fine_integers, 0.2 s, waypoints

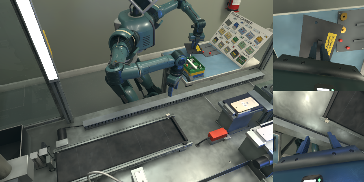R 401 -323 159, 0 -1 -100, -14 -99 1, 60. L 375 349 54, -7 15 -99, 89 45 1, 13. Base. Camera 555 -1099 894, -31 65 -69, 90 43 -1
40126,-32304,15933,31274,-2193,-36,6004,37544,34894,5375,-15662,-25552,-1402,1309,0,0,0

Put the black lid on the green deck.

40126,-32305,15971,31296,-2170,-26,6004,38292,34021,7658,-19447,-22986,-1718,0,-18,3,-1
